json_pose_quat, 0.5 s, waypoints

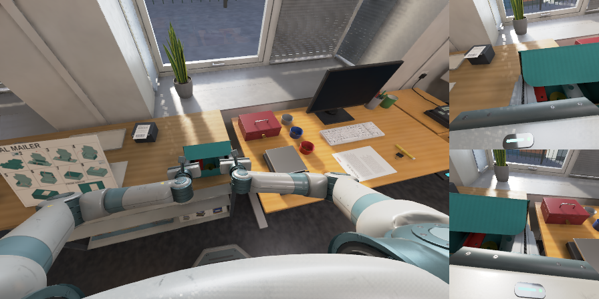R 600 -111 118, 88 -1 -48, -3 -100 -4, 2. L 600 108 117, 88 3 -48, 5 -100 3, 2. Base. Head -9 52. Camera 130 -11 756, 61 -9 -79, -15 -99 0
{"right": {"position": [0.600, -0.111, 0.118], "rotation": [0.008, -0.860, 0.023, -0.510], "gripper": 0.002}, "left": {"position": [0.600, 0.108, 0.117], "rotation": [0.001, -0.860, -0.030, -0.509], "gripper": 0.002}, "base": [0.000, 0.000, 0.000], "head": [-0.150, 0.907]}

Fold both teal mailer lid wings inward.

{"right": {"position": [0.600, -0.111, 0.117], "rotation": [0.006, -0.860, 0.023, -0.509], "gripper": 0.015}, "left": {"position": [0.599, 0.108, 0.117], "rotation": [0.000, -0.862, -0.030, -0.506], "gripper": 0.000}, "head": [-0.143, 0.898]}
